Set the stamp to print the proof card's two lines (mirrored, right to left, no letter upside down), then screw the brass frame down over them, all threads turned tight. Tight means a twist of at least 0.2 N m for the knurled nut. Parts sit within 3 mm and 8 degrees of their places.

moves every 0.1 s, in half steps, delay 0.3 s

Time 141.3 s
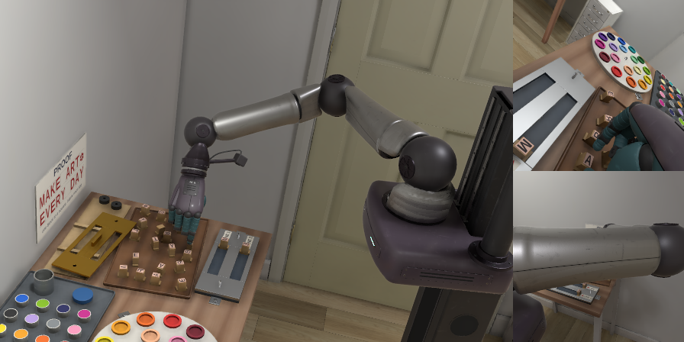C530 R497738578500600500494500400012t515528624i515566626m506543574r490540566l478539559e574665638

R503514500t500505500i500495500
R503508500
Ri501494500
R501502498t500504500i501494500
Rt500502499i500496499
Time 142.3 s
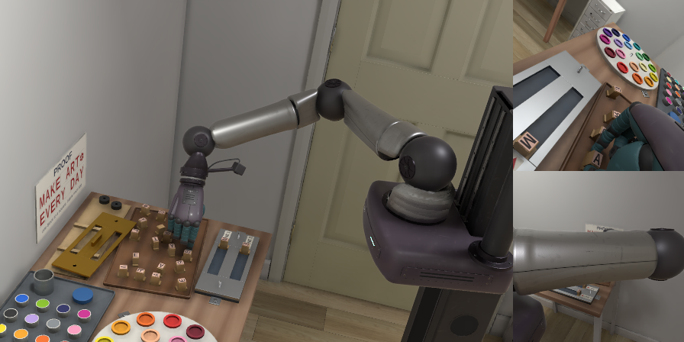C530 R497744578500600500495500400005t515531624i516560625m506543574r490540565l479539559e573668637

R516448499500534500500m500500497r500500497l500500498e541462522
R524454501500558500500e562448527
R533468503500580500500t500507498m500500497r500501498l500501498e575428527
R539484502500596500500e572398518
R540494500502600501500e551362496
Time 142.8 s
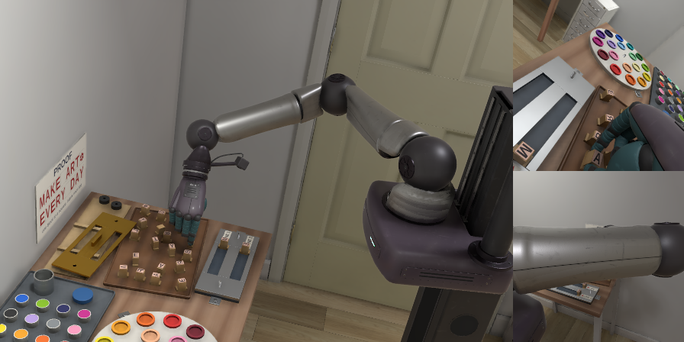C530 R497738578500600500487500401004t515533624i515560626m506544569r490540560l479539555e576664639

R536496500499584502500t501507498m500501498r499501499l500501499e523356477
R527496498499564502500e496366462
R518498499497548500500e476380449
R516500499499540502500e456372426
R517502498500536500500
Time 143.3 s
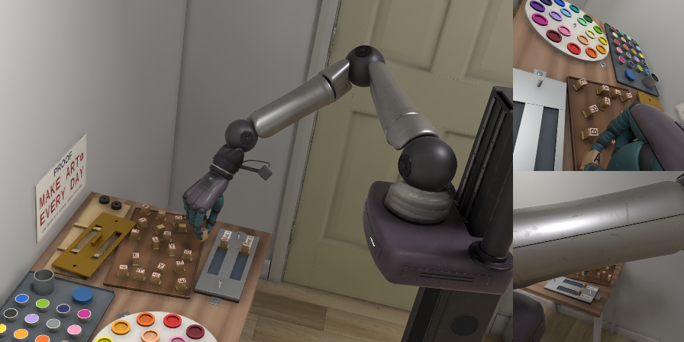C530 R504734579500600501433501426005t515533624i515560626m507544565r490541558l479540553e588643641

R520500497500536500500e403340335
R520496497498542499500e394352300
R516490502499552502500e408386298
R515488507500558503500e429422322
R520492510503564502500e447450346
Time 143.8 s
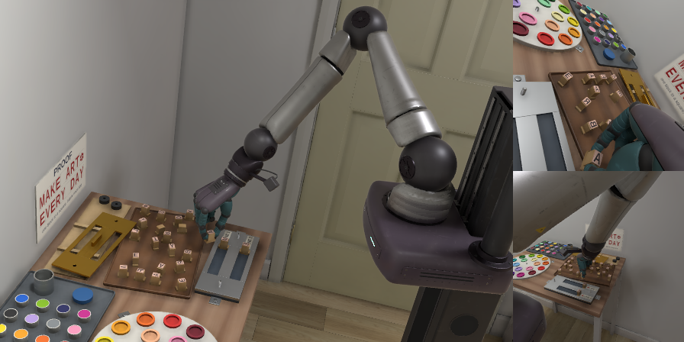C530 R508735578501600500414501449005t515533624i515560626m507545564r490542558l478541552e577615623

R527498508503572502500
R530506508503576500500
R526518505503566500500
R521528506503548500500
R515534504
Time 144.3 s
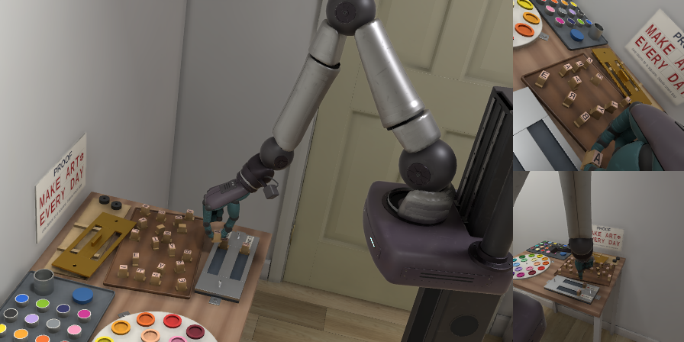C530 R512734578500600499401500487005t515533624i516560626m507545564r490542558l478541552e562598588

R508530503
hold
R503508500500502500500
hold
hold
